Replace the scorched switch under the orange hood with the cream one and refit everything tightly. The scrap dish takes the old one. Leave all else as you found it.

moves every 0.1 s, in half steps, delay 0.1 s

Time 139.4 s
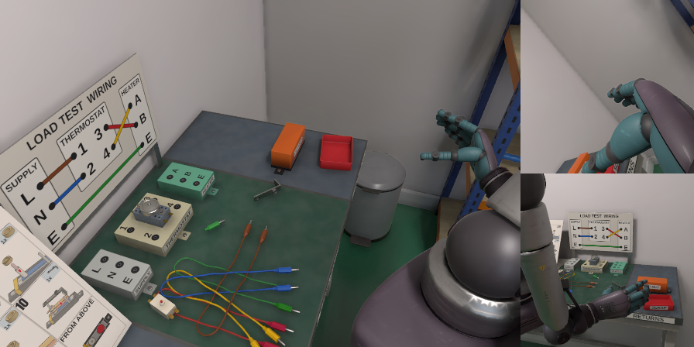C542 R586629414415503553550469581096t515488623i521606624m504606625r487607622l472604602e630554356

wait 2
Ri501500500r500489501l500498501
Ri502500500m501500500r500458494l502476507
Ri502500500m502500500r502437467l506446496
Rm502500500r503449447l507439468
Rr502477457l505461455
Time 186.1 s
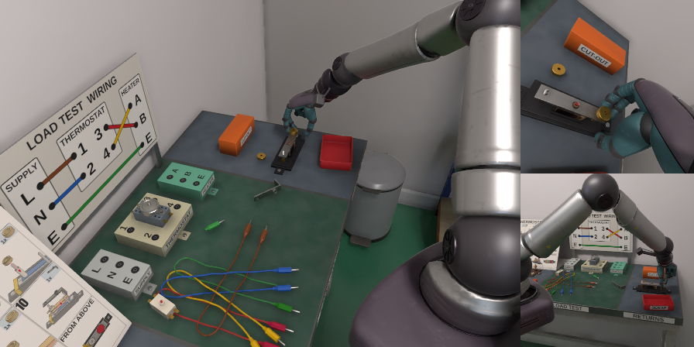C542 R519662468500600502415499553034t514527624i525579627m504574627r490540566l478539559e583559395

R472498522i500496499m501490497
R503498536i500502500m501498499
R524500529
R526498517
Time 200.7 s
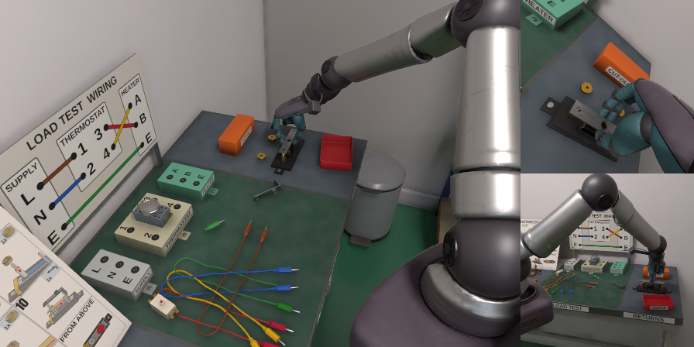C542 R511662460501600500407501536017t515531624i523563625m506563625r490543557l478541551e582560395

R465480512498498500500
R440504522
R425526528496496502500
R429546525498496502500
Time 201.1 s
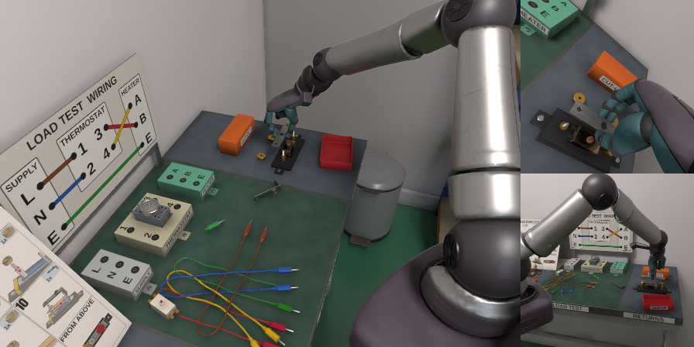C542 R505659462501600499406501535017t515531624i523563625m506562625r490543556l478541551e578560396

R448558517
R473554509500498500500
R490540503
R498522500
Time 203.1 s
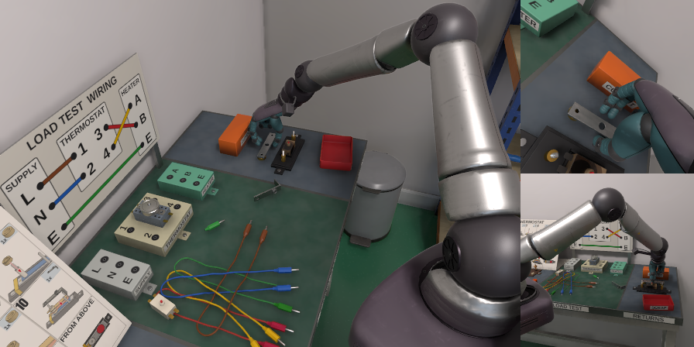C542 R497668465500600498406501533033t515523624i524571625m506571625r490539564l478539557e571570402

R559446474502504500500l501500502
R573462471502504500500
R571480471502504500500
R554494479
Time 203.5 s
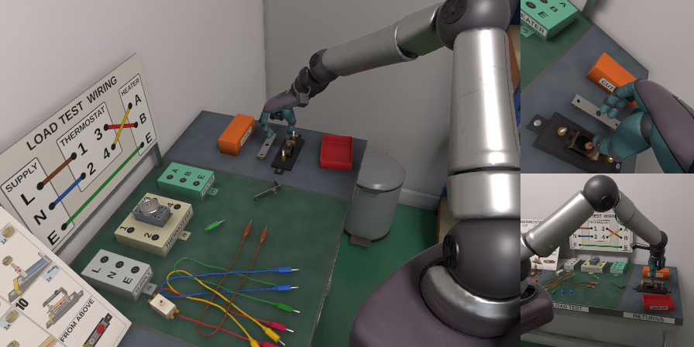C542 R504660462500600499406500535033t515523624i524571625m506571625r490540566l479539559e577561397

R530504486
R513516492
R503532496
R502542498
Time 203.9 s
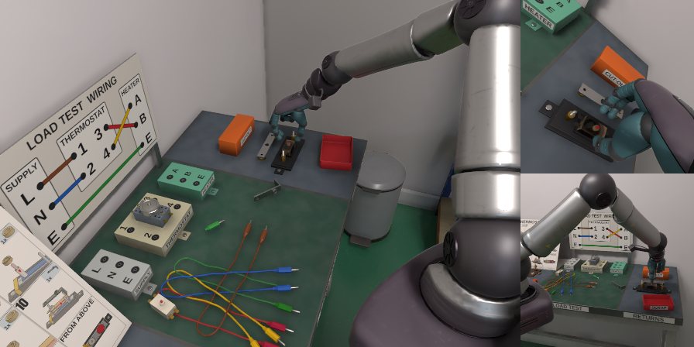C542 R511661459500600500407500536033t515523624i524571625m506571625r490540566l479539559e582559394

R502540500
R500528498
R500514498
hold
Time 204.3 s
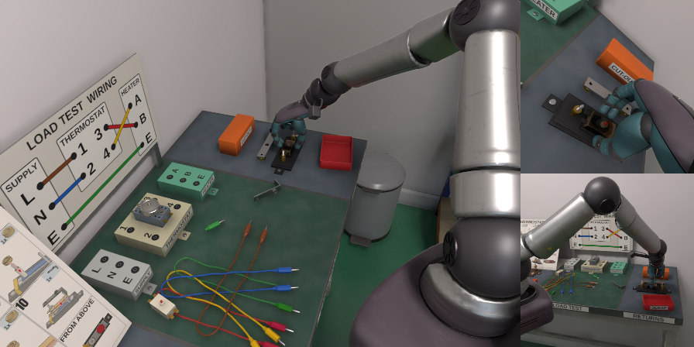C542 R511667460500600500407500536033t515523624i524571625m506571625r490540566l479539559e583563397

hold
hold
Rt500505500i500495500m500495500
hold
Rt500505500i500495500m500495500
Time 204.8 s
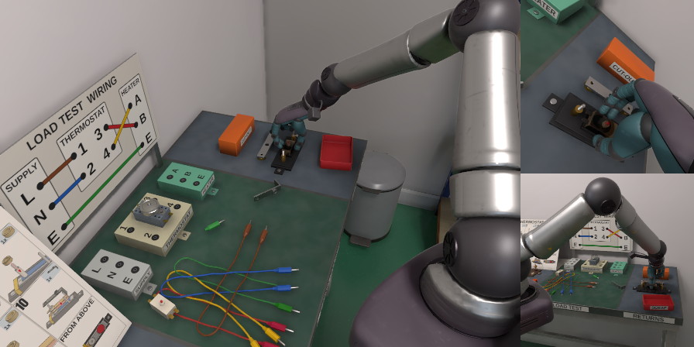C542 R511667460500600500407500536028t515525624i524568625m506568626r490540566l479539559e583563397

Rt500505500i500495500m500494500
Rt500504500i500499500m500499500
Rt500502499i500498499m500498499
Rt501512497i499494498m499494497r500500498l500500499
Rt502520493i498489497m499489495r500500497l500500497
Rt503524491i498487496m499487494
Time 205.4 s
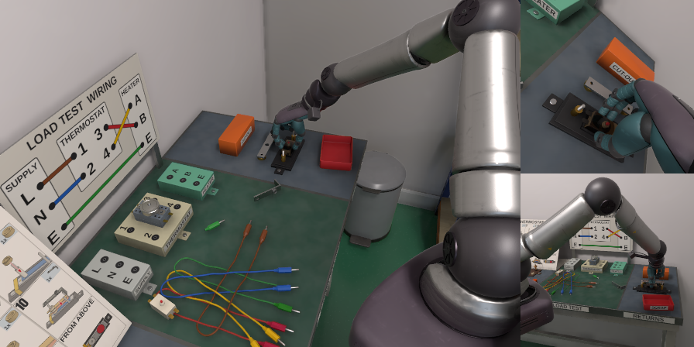C542 R511667460500600500407500536021t515529624i524565625m506565626r490540566l479539559e583563397

Rr500500497l501500497
Rt503523492i499487496m500487495r500500497
Rl501501498
Rr500500497l500501498
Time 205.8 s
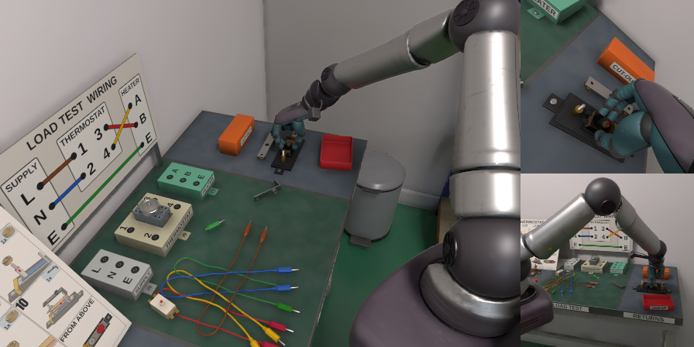C542 R511667460500600500407500536019t515530624i524564625m506565625r490540562l479539555e583563397

hold
Rt502524491r500501497l500500498
R502488498
R502476498r500501498l500501498
R506462497500504500500
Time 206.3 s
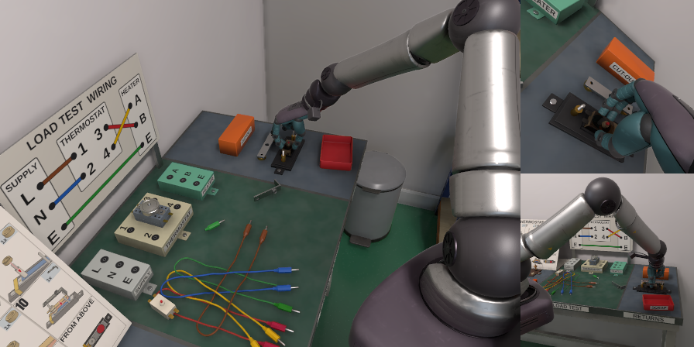C542 R511667460500600500407500536019t515530624i524564625m507565625r490541558l479540553e583563397

R514448496500510500500r499501498
R530444494500524500500
R545444492500538500500
R561452490500550500500
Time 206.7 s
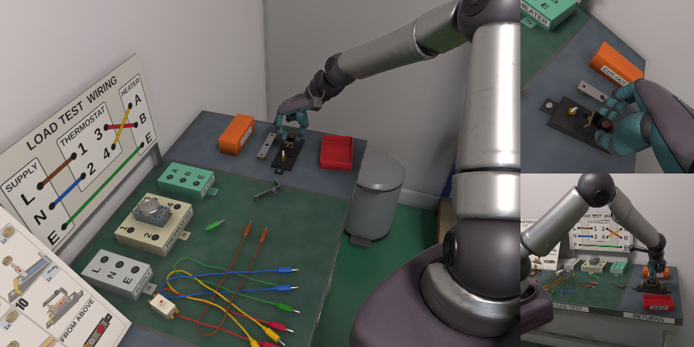C542 R513660459500600500409500541019t515530624i524564625m507565625r490542556l478541551e583557393

R571462487500558500500
R577478486500562500500
R577490486500562498500
R577502486500562498500
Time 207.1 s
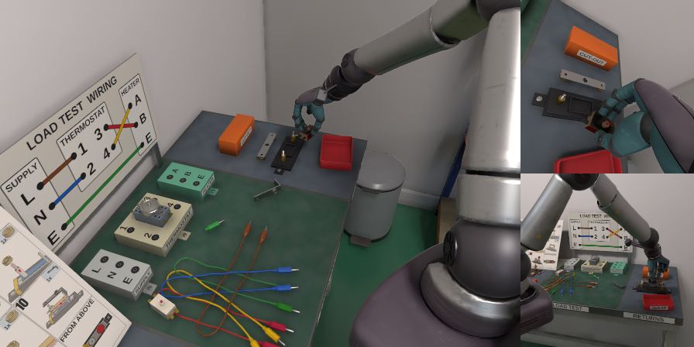C542 R526653457500600500429500570019t515530624i524564625m507565625r490542556l478541551e582546382

R577514488500564498500
R575530488500560500500
R569544489502556500500
R555544491502544500500
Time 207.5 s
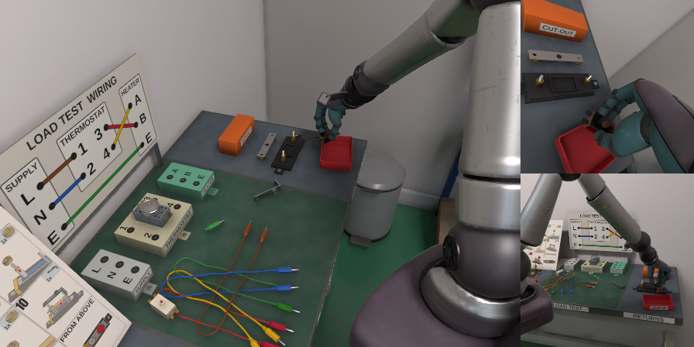C542 R538656455500600499459501591019t515530624i524564625m507565625r490542556l478541551e574540375

R537536493500530498500
R522520495500516498500
R510510497
hold
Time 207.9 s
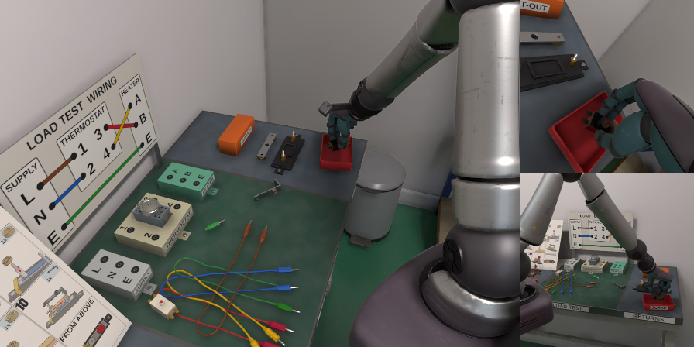C542 R545662455500600500475500597019t515530624i524564625m507565625r490542556l478541551e568541376

hold
hold
R498506498
R496514501
R496526501
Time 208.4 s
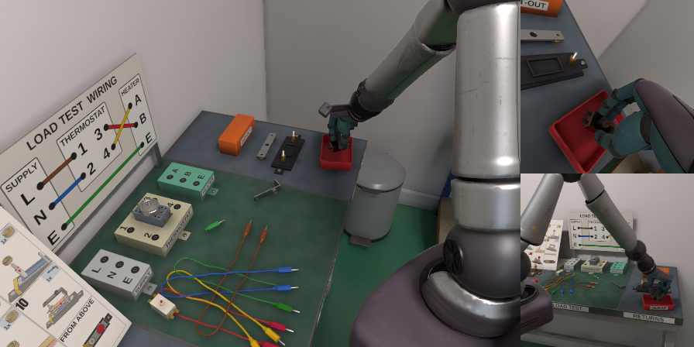C542 R545662454501600500475500597019t515530624i524564625m507565625r490542556l478541551e568541376

R498532500
R502530500
R502522498
R502512498
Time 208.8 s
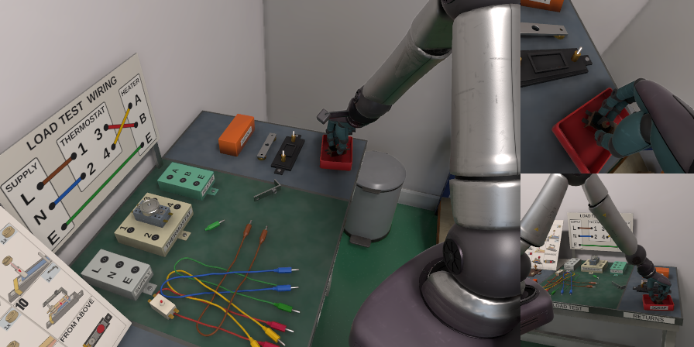C542 R544668455501600499475501597019t515530624i524564625m507565625r490542556l478541551e568544380

hold
hold
hold
Rt502518494i498490497m499490496r500501500l500501500
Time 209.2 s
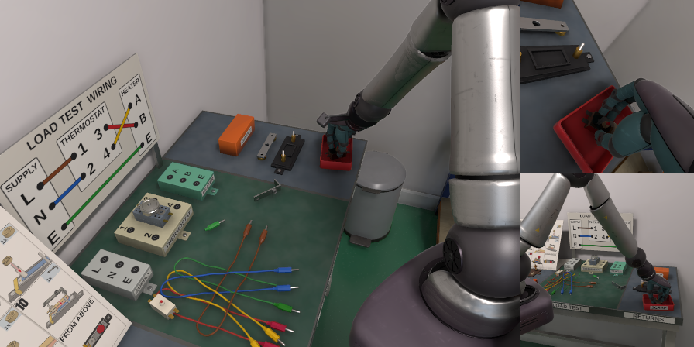C542 R544669455501600500475501597019t515530624i524564625m507565625r490542556l478541551e569545381

Rt501506498i499497499m500497499l500501500
Rt500499500i500501500m500501500r500499500l500499500
Rt500497500i500503500m500503500r500499500l500499500
Rt500497500i500504500m500504500
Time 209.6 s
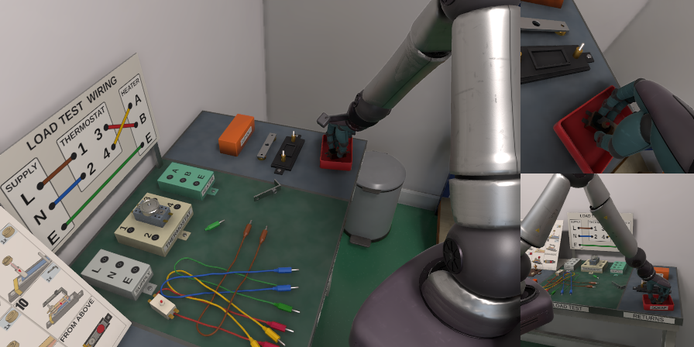C542 R544669455501600500475500597022t515528624i524566625m507566625r490542556l478541551e569545381

hold
Ri500501500r500500501l501500501
Rt500499500r500499502l501498503
R500496500r500499506l501499505
R500486500r500499504
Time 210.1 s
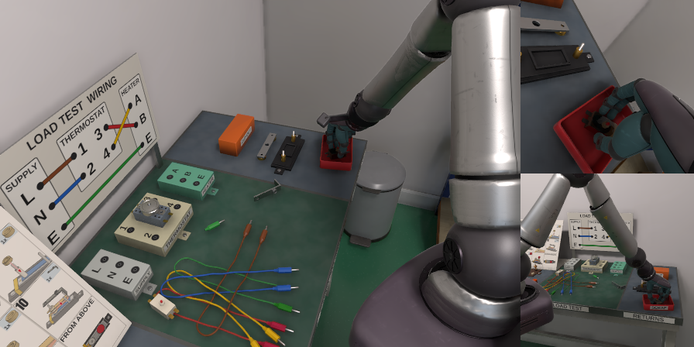C542 R544669455501600500475501597028t515526624i524568625m507569625r490541557l478540552e569545381

R500474500r500500503l500500502
R502462498r500500502l500500502
R502456498r500500502
R502464498r500500502
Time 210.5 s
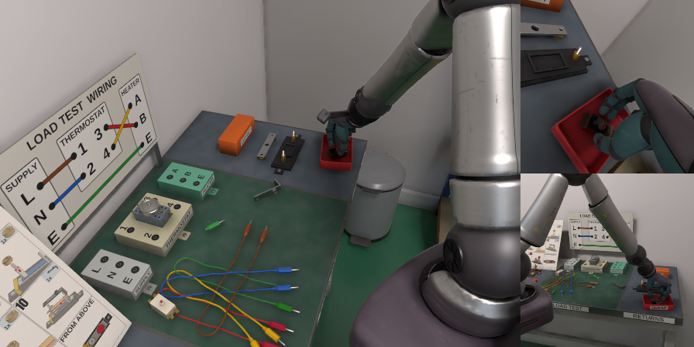C542 R544667455501600500475500597028t515526624i524568625m507569625r490540562l478540556e568543379

R500480498500500502500r500500502l501500502
Rr500500502
Rr500500502
hold
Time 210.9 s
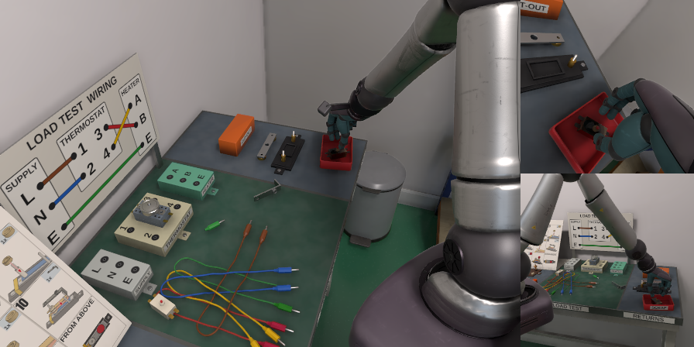C542 R544662455500600500475500597028t515525624i524568625m507569625r490540565l479539559e568541376

hold
R492486487500494500500t500490500i500510500m499509500
R481470474500486500500
R457454449500472500500
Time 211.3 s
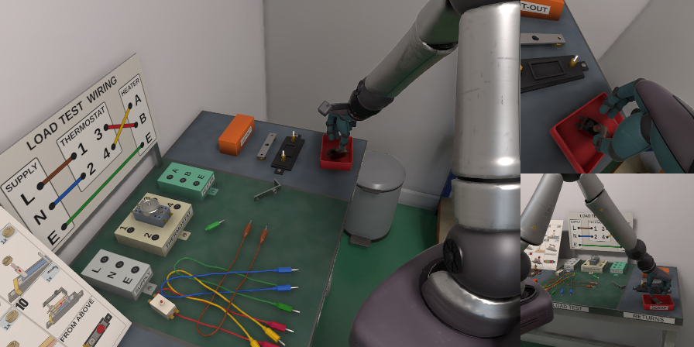C542 R543661454500600500474500597037t515521624i524573625m506574626r490540566l479539559e568541376

R436448425500458500500
R415460402500444500500
R401476386500434500500
R392490379500428500500
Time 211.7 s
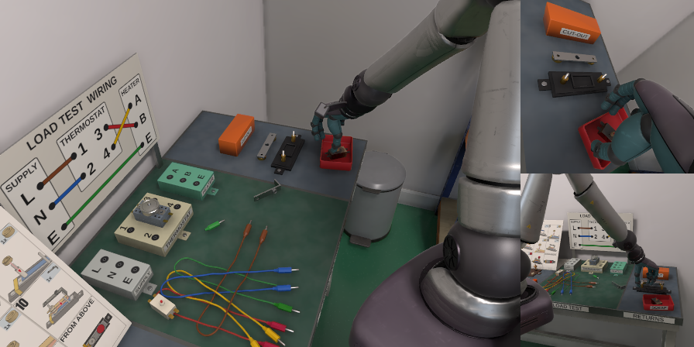C542 R532654441500600500451500587047t515516624i524578625m506578625r490540566l479539559e573536368

R389496375500426500500
R389498375500426502500
R389500373500426502500
R389500373498426502500
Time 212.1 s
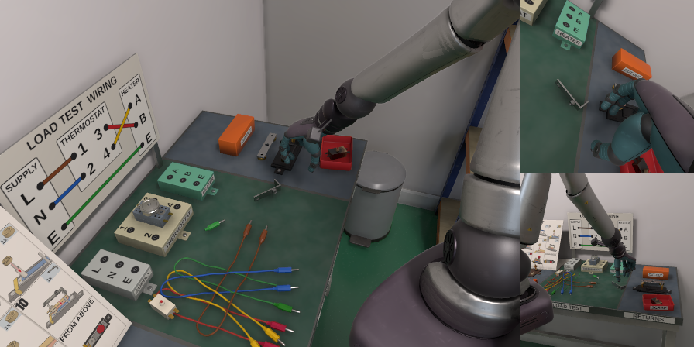C542 R516653423501600500422500563047t515516624i524578625m506578625r490540566l479539559e581535366

R389498373498426500500
R389500373498426500500
R389498373500426502500
R389500373498426502500e447526547
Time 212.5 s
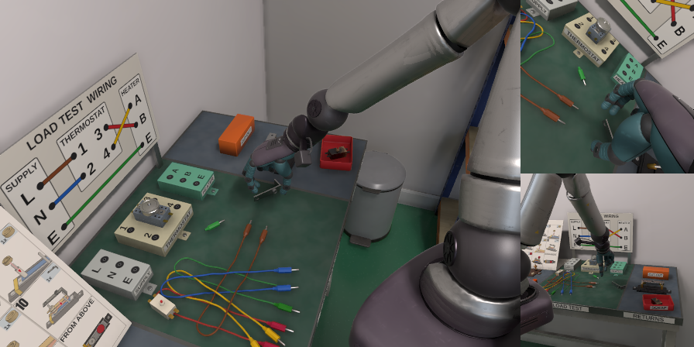C542 R495653400501600500402501519047t515516624i524578625m506578625r490540566l479539559e580538372

R389498375498426502500e433530547
R389498375498428500500e419534546
R389498375500428500500e411540546
R391498375500428502500e400546541
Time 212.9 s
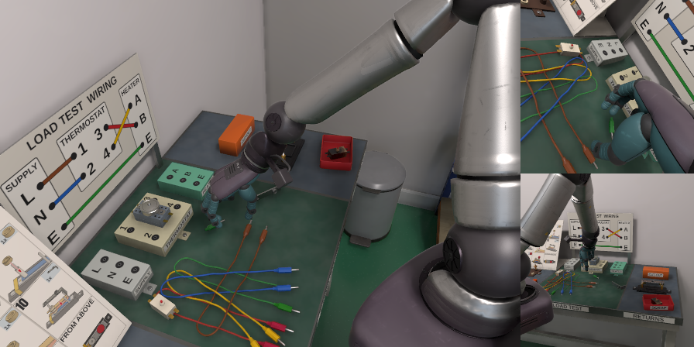C542 R475653379501600500403501476047t515516624i524578625m506578625r490540566l479539559e570543379

R391500375500426502500
R394510376498428502500
R396520380498430500500
R410540396500440500500
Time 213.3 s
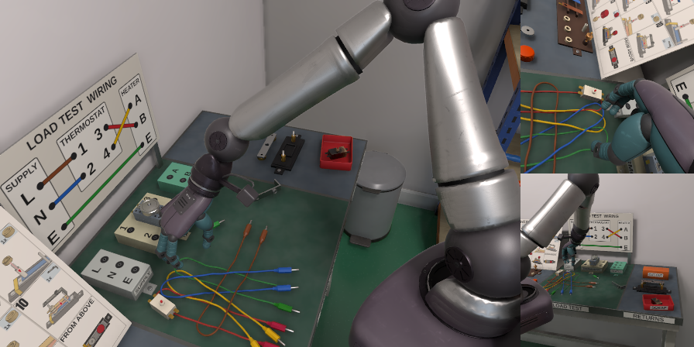C542 R457654358500600500421500438047t515516624i524578625m506578625r490540566l479539559e552551385

R429554416500452500500
R455552445500470502500
R476540469500482502500
R492522487
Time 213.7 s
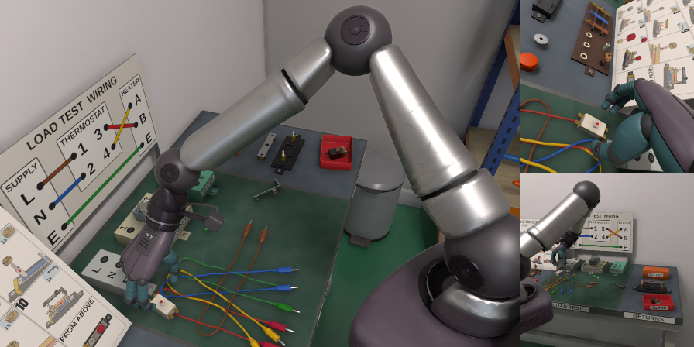C542 R445662345501600500441500419047t515516624i524578625m506578625r490540566l479539559e532564387

hold
hold
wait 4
R504496501
hold
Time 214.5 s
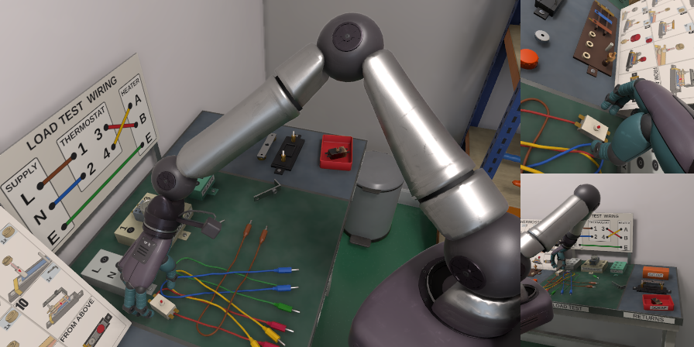C542 R444664344500600500443500418047t515516624i524578625m506578625r490540566l479539559e530566388

hold
hold
R502504498t500505500i500495500m500495500
R501512496498500500500
R501524496t500505500i500495500m500495500
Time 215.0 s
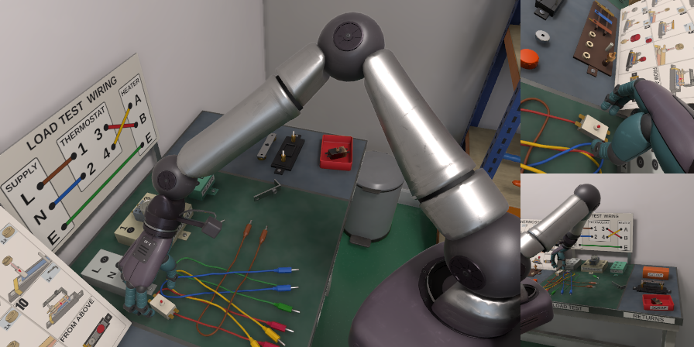C542 R444664344500600500442500418043t515518624i524576625m506576625r490540566l479539559e530566388

R502530498t500504500i500495500m500495500
R502528500i500495500m500495500
R502520500t500503500i500495500m500495500
Rt500503500i500495500m500495500
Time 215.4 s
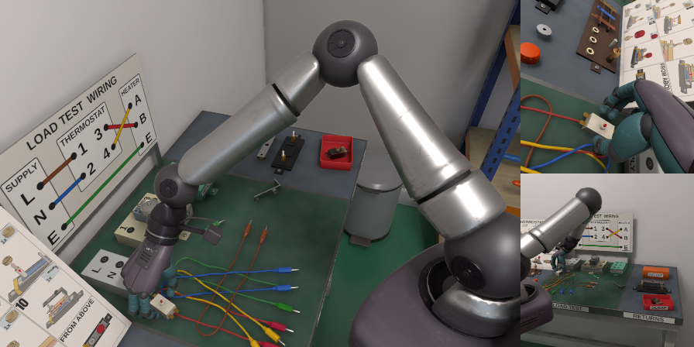C542 R444669344500600499443500418033t515522624i524570625m506570625r490540566l479539559e528569389

Rt500503500i500495500m500495500
Rt500503500i500495500m500495500
Rt500504500i500495500m500495500
Ri500495500m500494500
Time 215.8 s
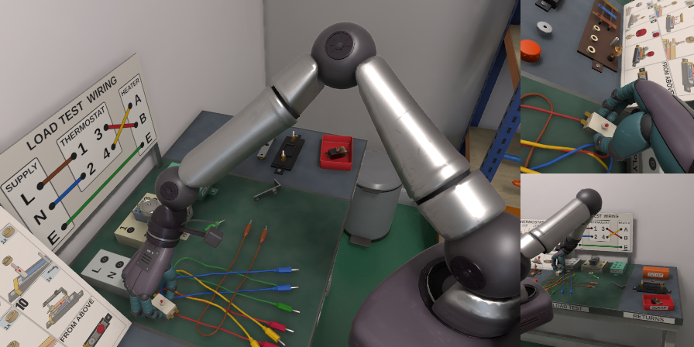C542 R444670344500600500443500418024t515525624i524564625m506564626r490540566l479539559e528570389

Rt500501500i500499500m500499499
Rt501513497i499494498m500494497r500500498l500500499
Rt502525492i498489496m500489494r500500497l500500497
Rt503531488i497486494m500486493
Rr500500497
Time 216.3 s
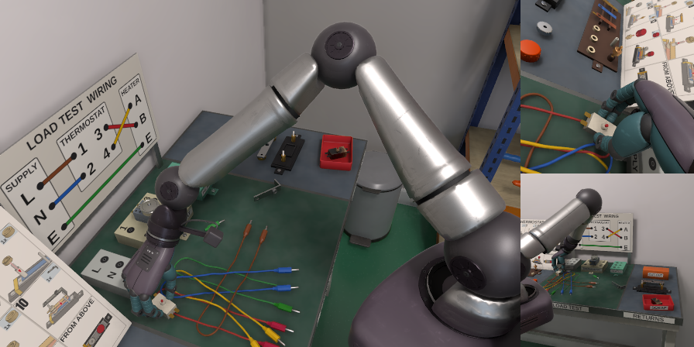C542 R444670344500600500443500418020t515527624i524562625m506562625r490540564l479539558e528570389

Rt503530489i498484494m499484493r500500497l501501498
Rl501501498
Rr500500497l501501498
Ri497485495l500500498
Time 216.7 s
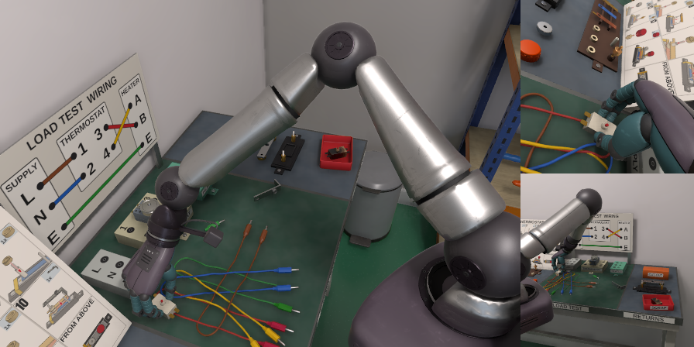C542 R444670344500600500443500418019t515528624i524561625m507562625r490540561l479540555e528570389

Rr500501497l500500498
R504486501
R505472505500502500500r500501498l500501498
R515448520500506500500
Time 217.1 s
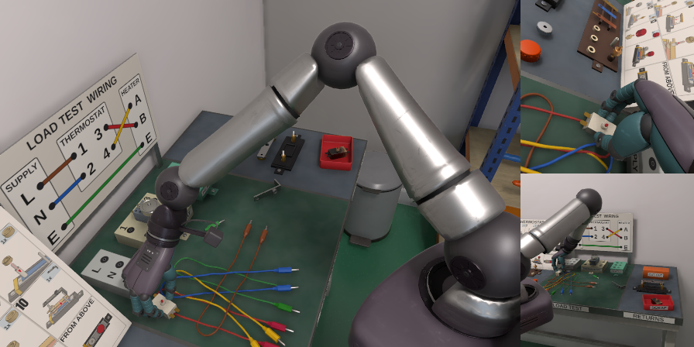C542 R444670344500600500443500418019t515528624i525561625m508561625r490541558l479540553e528570389

R525430541500514500500
R543422571500524500500t504530488r499501499
R559426597500532500500
R571448618500538500500
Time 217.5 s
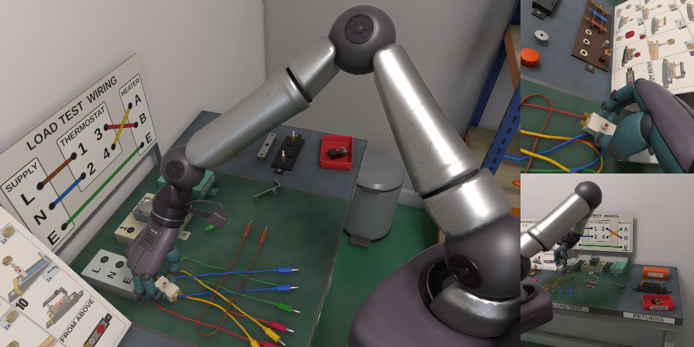C542 R447660350500600500437500422019t515528624i525561625m508561625r490541557l478541551e536563389

R577470629500542500500r500502499
R580488635500544500500
R580494637500546500500
R582498637500546498500
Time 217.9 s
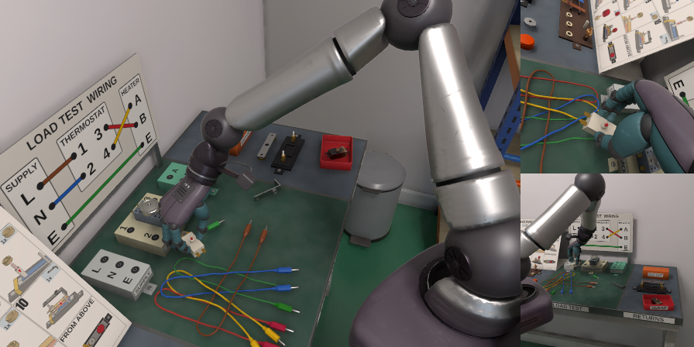C542 R459653370500600500421499439019t516528624i525561626m508562625r490543556l478541551e554555390

R582498635500546498500
R580500635500546500500
R580500635500544500500
R580500637502544500500
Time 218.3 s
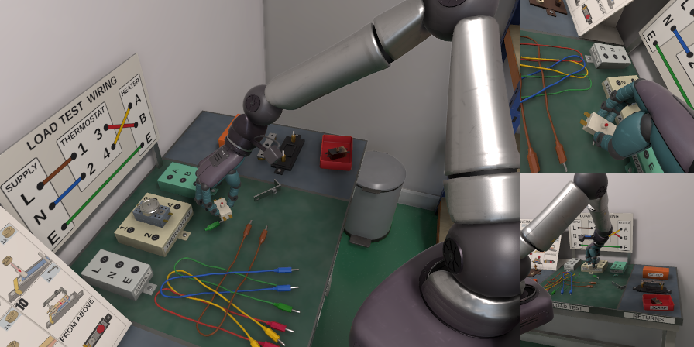C542 R473653393500600499407500463019t516528624i525561626m508562625r490543556l478541551e569553390

R580498637502544500500
R580500637502546500500
R580498637500546500500
R580500635500546500500
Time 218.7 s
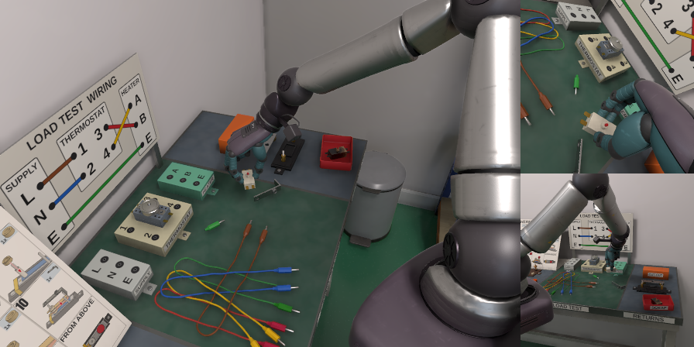C542 R484653414500600500401500485019t516528624i525561626m508562625r490543556l478541551e579553390

R580498635500546500500
R579500633500544498500
R577498631500544498500
R569500616502538500500
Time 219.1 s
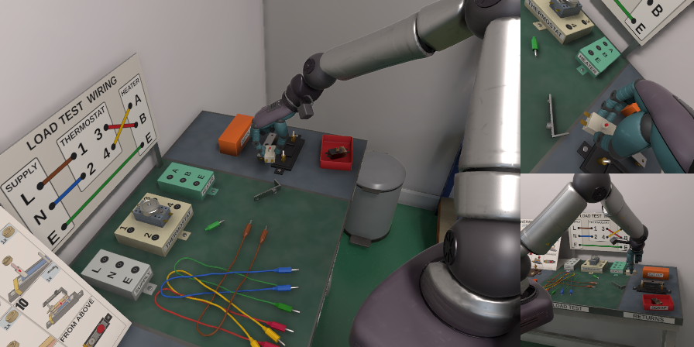C542 R499653440500600499401500515018t516528624i525561626m508562625r490543556l478541551e584555391

R559504597502532500500
R541518567502524500500
R525532541
R510544517500508500500
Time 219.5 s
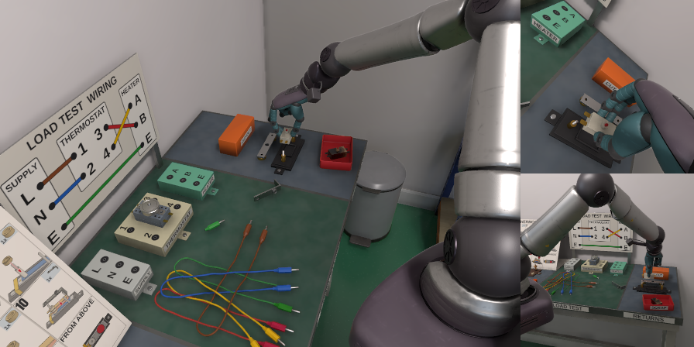C542 R510654458500600499406500534018t516528624i525561626m508562625r490543556l478541551e585557393

R505548505
R502544500
R500534498502500500500
R500520498
